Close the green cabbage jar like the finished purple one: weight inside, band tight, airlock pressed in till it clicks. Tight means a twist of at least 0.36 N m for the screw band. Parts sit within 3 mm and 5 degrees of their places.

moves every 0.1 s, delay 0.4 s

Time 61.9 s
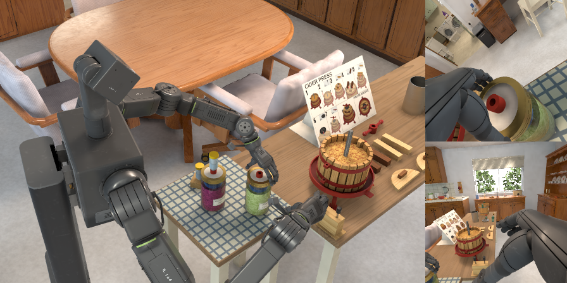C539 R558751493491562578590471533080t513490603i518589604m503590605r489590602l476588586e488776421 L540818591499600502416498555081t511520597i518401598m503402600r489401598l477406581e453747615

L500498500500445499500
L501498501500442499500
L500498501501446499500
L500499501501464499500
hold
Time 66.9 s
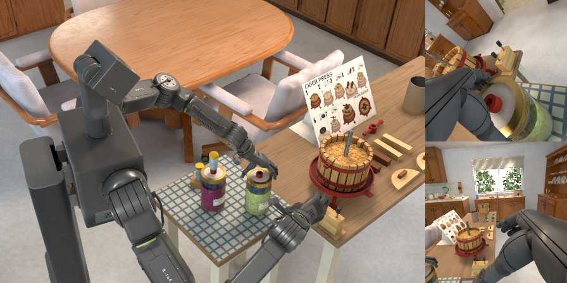C539 R558751493491562578590471533080t513490603i518589604m503590605r489590602l476588586e488776421 L539819590499600500401499484081t513520599i518402598m503401600r490401597l477405580e453745615

hold
L498500501
hold
hold
hold
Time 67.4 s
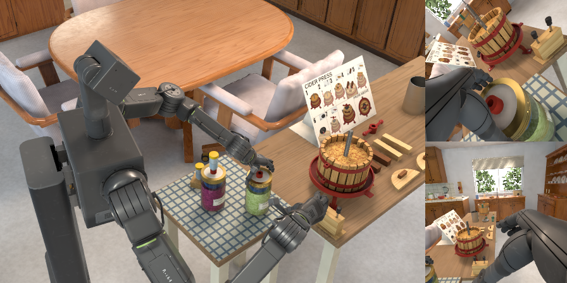C539 R559751493491562578590471533080t513490603i518589604m503590605r489590602l476588586e488776421 L540819590500600500421500439081t512520599i518402598m503401600r490401597l477405580e457749610

Lt500495503i500503503m500504503r500506503l500510507
hold
Lt500495502i500506503m500505503r500505503
Lt500493503i500509504m500505503r500504503l500504502
Lt500493503m500505503r500504502l500504502
Li499500500m500505502r500506501
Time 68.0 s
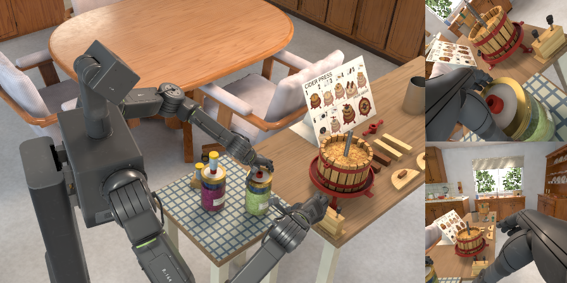C539 R558751493491562578590471533080t513490603i518589604m503590605r489590602l476588586e488776421 L540819590500600500421500439081t512517601i518403601m503404602r490405599l477412586e457749610

Lt501500500m500506501r500506500l500498499
Lt501495501i500504501m500502500l500498499
Lt501482504i500511504m500505501
Lt500468504i500517505m500508501
L498502500500501500500t501463503i500519505m500511501r500506501
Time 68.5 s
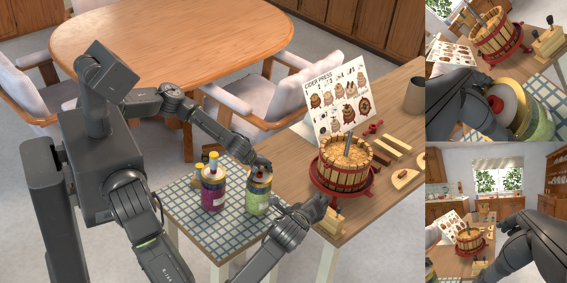C539 R558751493491562578590471533080t513490603i518589604m503590605r489590602l476588586e488776421 L540819590500600500421500439081t512512603i517407602m503410605r490413602l477417588e457749610

L499509500500505500500t501462502i499521505m501514501r500507501
L499512501500515500500i499524505l500502501
L499513500500530500500
L499512501499542501500t502461502i500522505m501513501e490494513
L498512500499548501500e492487513
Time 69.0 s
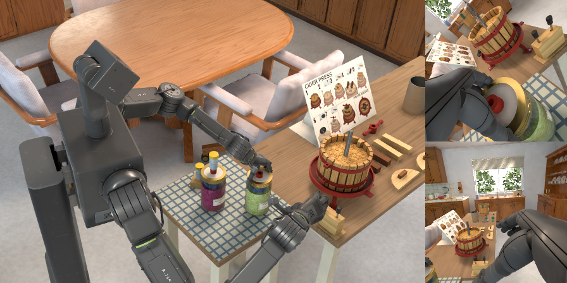C539 R558751493491562578590471533080t513490603i518589604m503590605r489590602l476588586e488776421 L540819590500600500420500440081t512509604i518408603m502410605r489414602l477415587e457749610

L498512500499549501500
L498512500500546501500
L499512501500542501500
L499511501500540501500
L499511500500540501500
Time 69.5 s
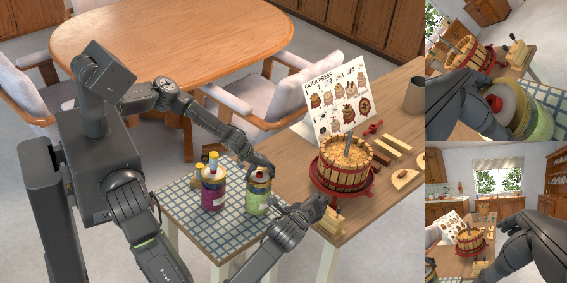C539 R558751493491562578590471533080t513490603i518589604m503590605r489590602l476588586e488776421 L540819590500600500400500495081t511510603i518408603m502410605r489414602l476417588e453744615

L499511499499537501500
L498511499499531501500
L497511498499525501500
L497511498500520501500
L496511498500514501500
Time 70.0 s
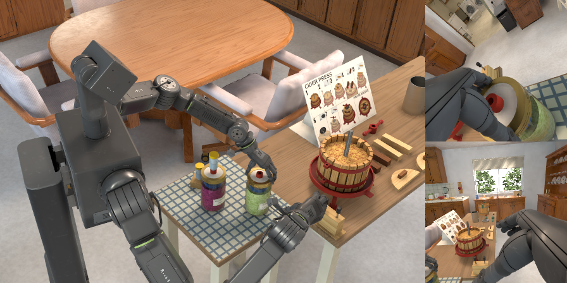C539 R558751493491562578590471533080t513490603i518589604m503590605r489590602l476588586e488776421 L540819591501600501415500553081t517510604i516408603m501411605r489416602l476417588e454747613

L499500501500495500500
hold
hold
Lt500461502i499522505r500505501
hold
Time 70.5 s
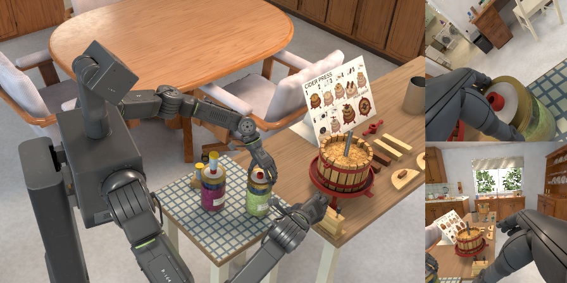C539 R558751492491562578590471533080t513490603i518589604m503590605r489590602l476588586e488776421 L541819590501600500429501570081t518510604i516408603m501411605r489416602l476417588e456751610

L499499500t502461502i498522505m500513501
hold
Lt503461502
hold
L498499500500500500500
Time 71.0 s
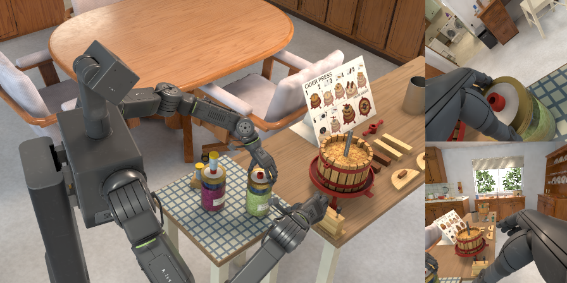C539 R558751493491562578590471533080t513490603i518589604m503590605r489590602l476588586e488776421 L541819590500600500425500566081t516509604i518408603m503411605r489416602l476417588e455750611

hold
hold
hold
L498501501500495499500t500473504i499516505m500509501r501503500
L498502502500490499500t500493502i500505502m500503501r500501500
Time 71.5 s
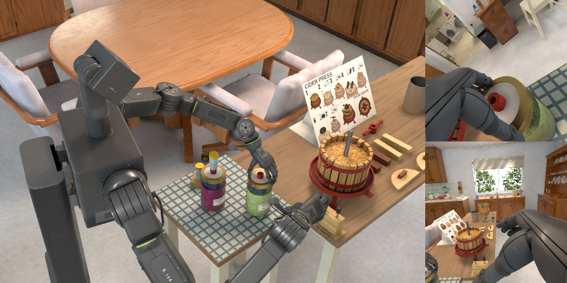C539 R558751493491562578590471533080t513490603i518589604m503590605r489590602l476588586e488776421 L541819590500600500425500566081t519509604i517408603m502411605r489416602l476417588e455749611

L498502502499491499500t500501500i500500499m500499500r500499500l500499500
L498502502i500499499r500499500l500498499
L498501502500498499500t502500500i499499499m500498499r500498500l500497498
L498497502t502500500i499498498m500497498r500497500l500498499
L497483502500498500500t501504498i499494496m500494497r500492498l500492495
L495467503500497500500t495502499i500499499m502503501r501503500l500499500
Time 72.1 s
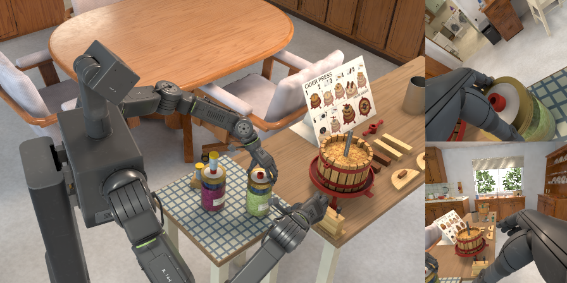C539 R558751492491562578590471533080t513490603i518589604m503590605r489590602l476588586e488776421 L541819590500600499420501560081t517512603i517406602m502410605r489415602l476416588e454749612

L482461510500492500500t493498501i501506503m502511502r501511500l500510504
L467467519500487499500m501512502r500514501l500510505e466468534
L454481526499483499500t498497501m500510501r500513500l500510503
L447493530499482499500m500511500r500505500l500505501
L445503531499482500500m500512500r500505500l500504500
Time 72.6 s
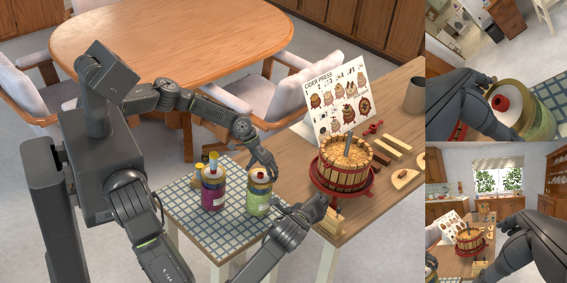C539 R558751493491562578590471533080t513490603i518589604m503590605r489590602l476588586e488776421 L540812591501600500418501557081t516515602i517405602m503408604r489413602l477414587e451743618

L445509531499482500500t500493502i500504501m501500500r500494500l500493498
L446513531499482500500t500478504i500512503m500501500r500495500l500493498
L446516530499482500500t500497501i500503501m500503500r500503500l500502500
L448518530500482500500t500498500i500505500r500505500
L449521528500482500500t500498498i500508499m500504500r500505500
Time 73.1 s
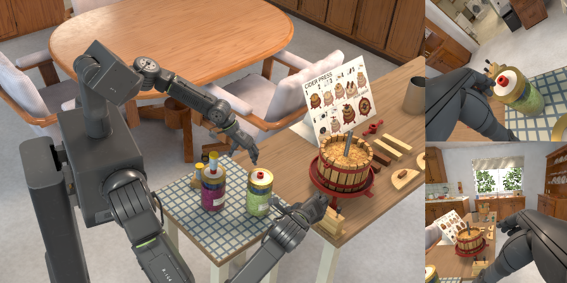C539 R558751493491562578590471533080t513490603i518589604m503590605r489590602l476588586e488776421 L520806603503600500406502535079t513511603i518411604m503427605r489427602l477428592e428734631

L453523527500483500500t500492499i500509499r500503500
L457525524500484500500t500491499i500509499
L465526519500487500500t500493500i500503500m500503499
L474526514500491500500t501480498i500511500m500506499
L485518508500495500500t500498500i500502500m500501500
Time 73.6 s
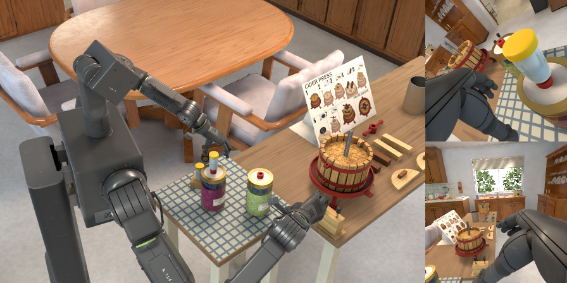C539 R558751493491562578590471533080t513490603i518589604m503590605r489590602l476588586e488776421 L496814616503600500400503507059t513499605i518424606m503430605r489428602l477428591e405737634

Lt500503500m500497501
Li500496500
Lm500498500
hold
hold
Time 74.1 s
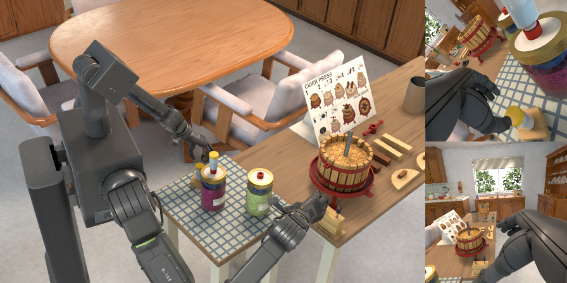C539 R558751493491562578590471533080t513490603i518589604m503590605r489590602l476588586e488776421 L484825623503600500400503491039t513485604i518433605m503433605r489430602l477428591e398739633

hold
hold
L500499499
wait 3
L499509499
L499519499
L499524499
L499522500t500498500i500503500m500502500r500502500l500503500
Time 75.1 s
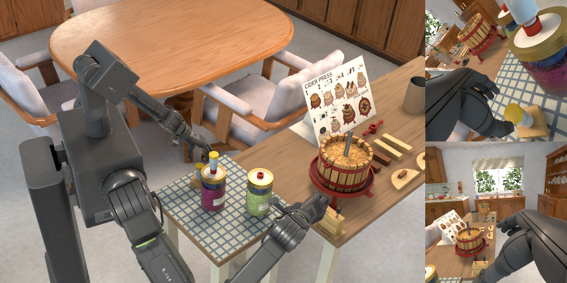C539 R558751493491562578590471533080t513490603i518589604m503590605r489590602l476588586e488776421 L484825622503600500400503491048t513491605i518430605m503430605r489430602l477428591e398739633

L499516500t500492500i500504500
L499510499t500498500i500502500r500502500
L499505499t500491499i500505500m500503500
Lt500502500i500499500m500501500
Li500499500
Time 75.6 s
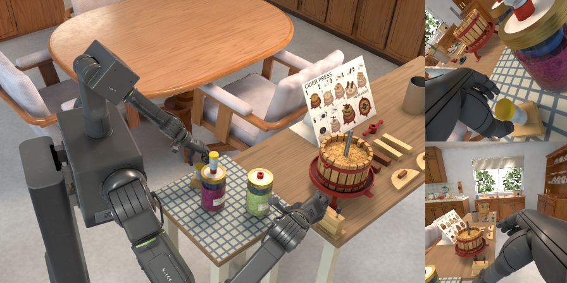C539 R558751493491562578590471533080t513490603i518589604m503590605r489590602l476588586e488776421 L484833622503600500400503491044t513488605i518433605m503432605r490431602l477431591e401744632

Lt500499500i500503500m500503500r500503500l500504500
Lt500496500i500505500m500505500r500505500l500506500
Li500505500m500505500r500505500l500506500
Lt500496500i500505500m500505500r500505500l500506500
Lt500496500i500505500m500505500r500505500l500506500
Lt500501500i500503500m500505500r500505500l500505500
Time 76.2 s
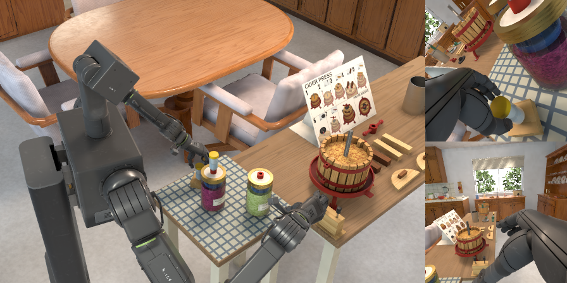C539 R558751493491562578590471533080t513490603i518589604m503590605r489590602l476588586e488776421 L484835622503600500400503491038t513485604i518436605m503435605r490434602l477433591e401745632

Lt500494499i500503499m500501499r500506500
Lt501480495i500509498m500503499
Lt503469489i499514496m500506498l500501500
Lt503469488i499516495m500508497
Lt503470488i499519494m501512496r500502500l500502500
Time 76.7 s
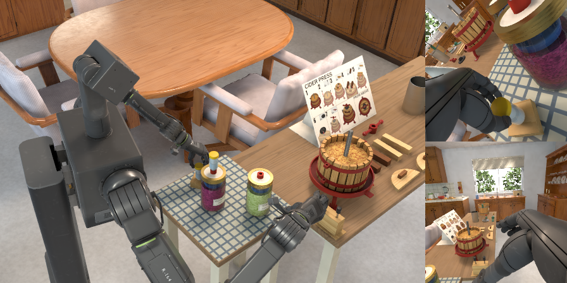C539 R558751493491562578590471533080t513490603i518589604m503590605r489590602l476588586e488776421 L484835622503600500400503491030t513484605i518441606m503441606r490442602l477442591e401745632

Lt502474491i499519495m501511497
Lt502481494i499516496m501510497
Lt502480494i499515496
hold
hold
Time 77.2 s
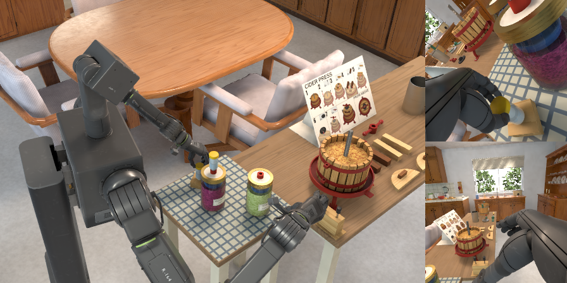C539 R558751493491562578590471533080t513490603i518589604m503590605r489590602l476588586e488776421 L484835622503600500400503491026t513478604i518440606m503439606r490446602l477444592e401745632

L500481500
L503463500e494478505
L514450501e499473506
L527449502t502477492
L539451500t502473490i500517495
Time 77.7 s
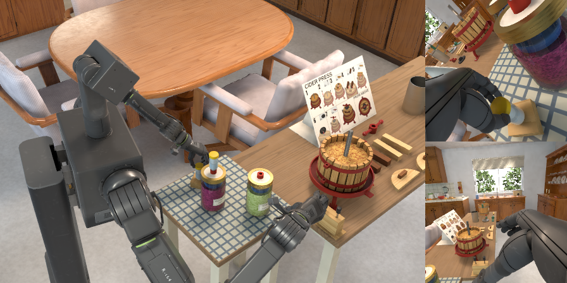C539 R558751493491562578590471533080t513490603i518589604m503590605r489590602l476588586e488776421 L484834622503600500400503491027t513480604i517441606m503440605r490447602l477445592e401744632

L546454497t502471488i500518494m501510496
L550456493t502470488i499519494m501511496
L550458489t502474490i498517494
L550459483t502480494i498514496m500509497
L549460478e543489493
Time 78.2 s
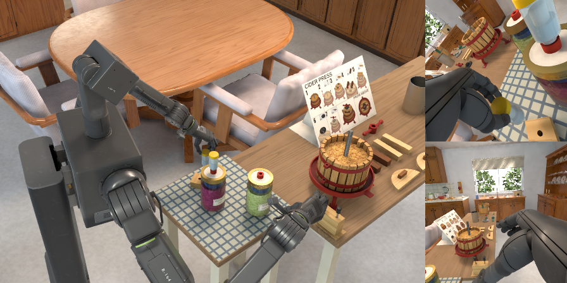C539 R558751493491562578590471533080t513490603i518589604m503590605r489590602l476588586e488776421 L494814623503600500400503491026t513479604i518441606m503440605r490447602l477445592e406735634

L547462472e546488490
L545465467t502479493
L541468461
L538472456
L532478452
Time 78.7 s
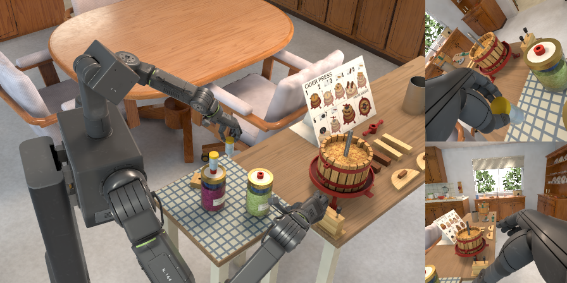C539 R558751493491562578590471533080t513490603i518589604m503590605r489590602l476588586e488776421 L517796618503600500400503491027t513480604i518441605m503440605r490447602l477445592e424731633

L527486451499500499500e539495479
L518500457
L512510467
L505511481
L501506492
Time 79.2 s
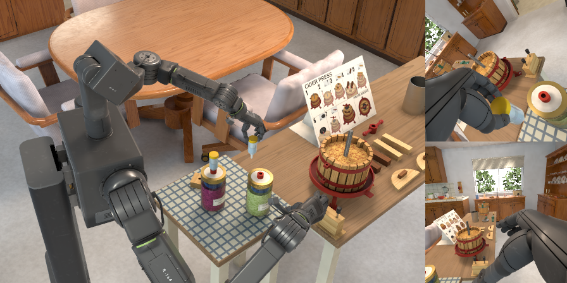C539 R558751493491562578590471533080t513490603i518589604m503590605r489590602l476588586e488776421 L535783599503600500400503491027t513479604i518441605m503440605r490447602l477445592e443728625

hold
hold
hold
hold
hold
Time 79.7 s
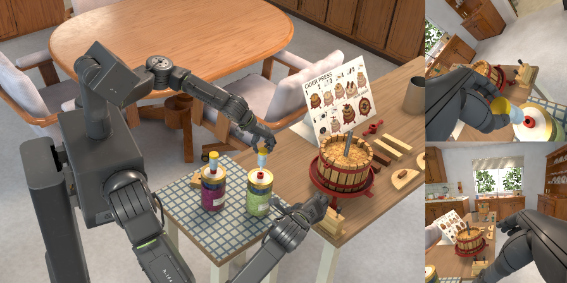C539 R558751493491562578590471533080t513490603i518589604m503590605r489590602l476588586e488776421 L540786588503600500400503491027t513480604i518441605m503440605r490447602l477445592e449730621

L498500501
hold
hold
L498499501
hold
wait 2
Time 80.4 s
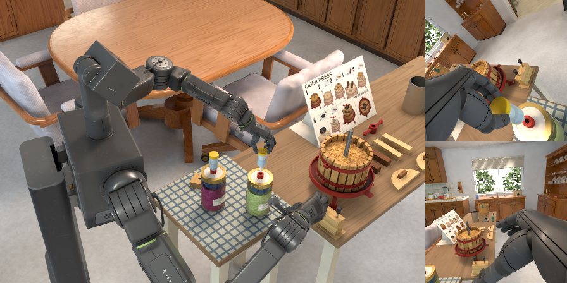C539 R558751493491562578590471533080t513490603i518589604m503590605r489590602l476588586e488776421 L540786589504600499400504491027t513480604i518441605m503440605r490447602l477445592e449730622

L499504500500500501500
L500508499
L500510499500500501500
L499509499
L499508500
L498508500
hold
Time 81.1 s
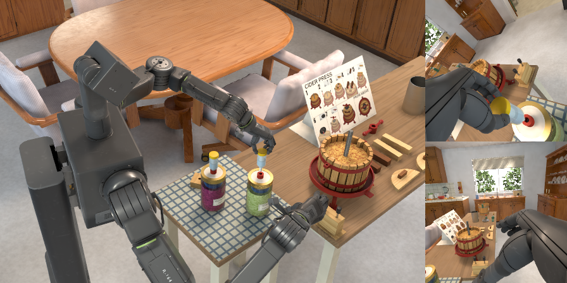C539 R558751493491562578590471533080t513490603i518589604m503590605r489590602l476588586e488776421 L540788589503600499400502491027t513480604i518441605m503440605r490447602l477445592e449731621

hold
hold
hold
L499503500t502476492i499516496m501510497
L499507500t502475492
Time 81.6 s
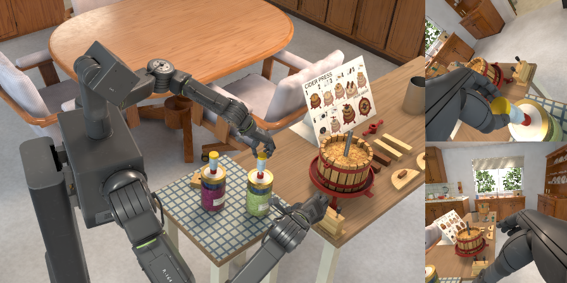C539 R558751493491562578590471533080t513490603i518589604m503590605r489590602l476588586e488776421 L540792589502600499400502491027t513480604i518441605m503440605r490447602l477445592e449733621

L499510500i499516495
L499510500
L498509500
L498508501
L498508501t503473490i500517495
L498510501t503469488i500519494m501511496
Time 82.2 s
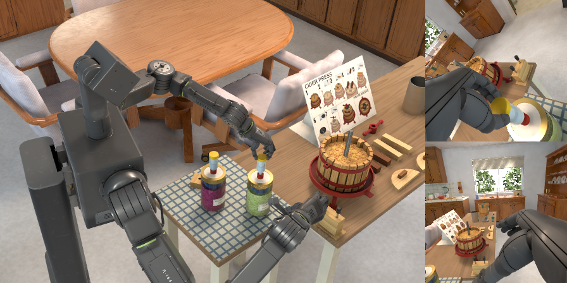C539 R558751493491562578590471533080t513490603i518589604m503590605r489590602l476588586e488776421 L540794588502600499400502491026t513479604i517441606m503440605r490447602l477445592e450734620

L499512501t504466485i499521493m501512496
L499513502t504465484i498522492m501513495
Lt504465484i499521493m501512497
hold
hold
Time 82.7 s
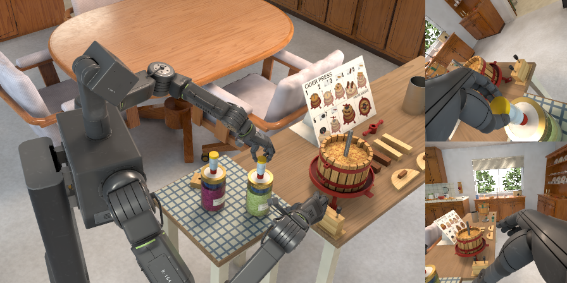C539 R558751492491562578590471533080t513490603i518589604m503590605r489590602l476588586e488776421 L540796588503600499400503491026t513479604i519441605m503440605r490447602l477445592e450735620

hold
L499511501t503473489i498516495m500509497
L499510501t501490498i499506499m500503499
L499507501t500501500i500499500m500499500r500499500l500499500
L499504501t500501500i500499500r500498500l500498500
L499498501t500501500i500498500m500498501r500497500l500497500
L498489500t500501500i500498500m500498500r500497500l500497500
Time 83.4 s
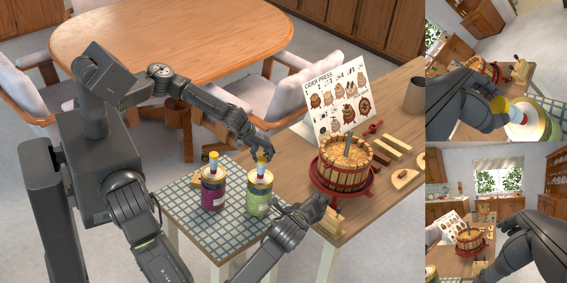C539 R558751493491562578590471533080t513490603i518589604m503590605r489590602l476588586e489776421 L540796588503600499400503491026t513479604i519441605m503439605r490447602l477445592e450736620

L496477500t500505500i500494500m500494500r500493500l500493500e500486502
L494467499500500498500i499496500m500496500r500491500l500492500
L482466497501500494500t500508500i499492500m500492500r500487500l500489500
L468471494501500490500t500511500i499489500m500489500r500485500l501489500
L456479492501500487500t500515500i499485500m500485500r500484500l500485498
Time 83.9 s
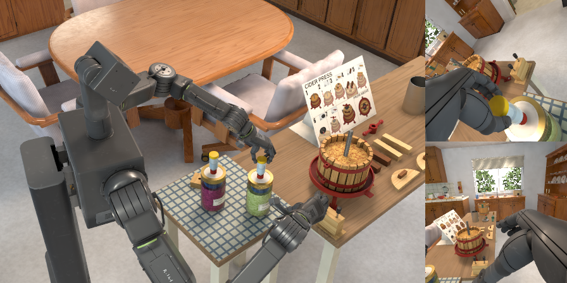C539 R559751493491562578590471533080t513490603i518589604m503590605r489590602l476588586e488776421 L540796589502600499400502491033t513483604i520438605m503437605r490444602l477442592e450734620

R498499501 L450484491501500487500i499490500m500490500
L449489491501500487500m500496500
L454492491501500489500l500498499e464505514
L468496493500500492500
hold
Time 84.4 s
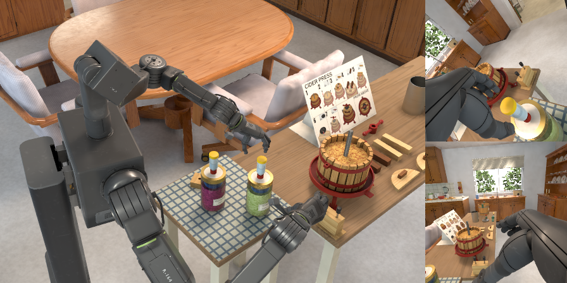C539 R558751493491562578590471533080t513490603i518589604m503590605r489590602l476588586e488776421 L530783586515599501402515491064t513498604i518422606m503421605r489423603l477422591e436732628

hold
hold
hold
hold
hold
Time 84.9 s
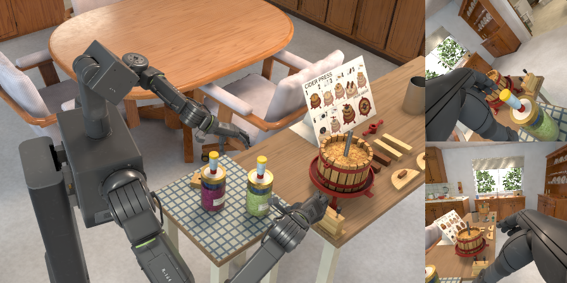C539 R558751493491562578590471533080t513490603i518589604m503590605r489590602l476588586e488776421 L515780583528596503404528491071t513503604i518420606m503419605r489419602l477420590e426733632

hold
hold
hold
hold
hold
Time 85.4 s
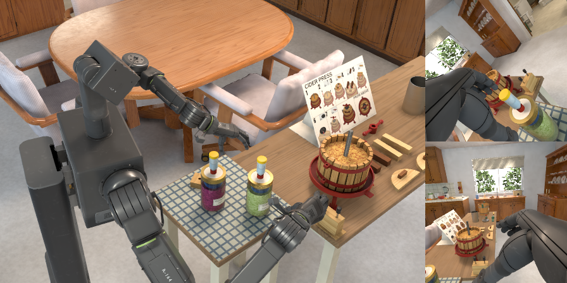C539 R558751493491562578590471533080t513490603i518589604m503590605r489590602l476588586e488776421 L516781583528596502404528491071t513503604i518420606m503419605r489419602l477420590e426733632

hold
hold
hold
hold
hold
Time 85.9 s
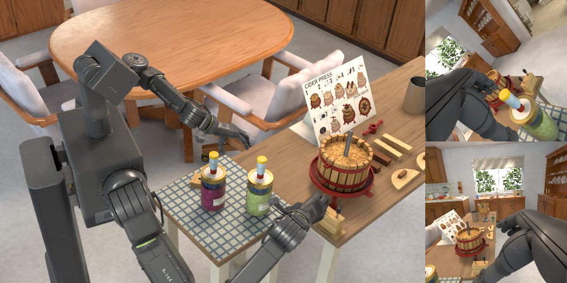C539 R558751493491562578590471533080t513490603i518589604m503590605r489590602l476588586e488776421 L516781583528596502404528491071t513503604i518420606m503419605r489419602l477420590e426733632

done
